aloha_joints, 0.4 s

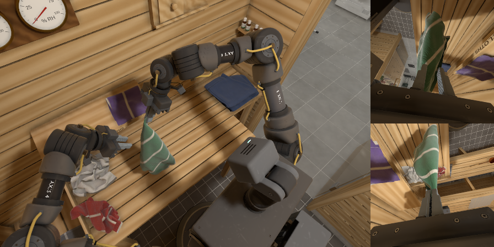R joints 141 12 -109 91 -46 46 111, 488 24 557, 7 42 -91, -99 16 0, 2. L joints 119 36 -98 96 -59 46 68, 520 126 461, -12 -61 -79, 98 -20 0, 25. Torso joints 805. Base. Camera 110 244 1189, 36 -40 -85, -72 -70 2
[2.073, 0.634, -1.719, 1.671, -1.021, 0.797, 1.179, 0.22, 2.463, 0.203, -1.895, 1.592, -0.810, 0.808, 1.939, 0.02, 0.805, 0.000, 0.000, 0.000]

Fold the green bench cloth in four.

[1.938, 0.809, -1.670, 1.739, -0.911, 0.769, 1.175, 0.35, 2.463, 0.202, -1.897, 1.590, -0.810, 0.809, 1.936, 0.02, 0.805, 0.000, 0.000, 0.000]
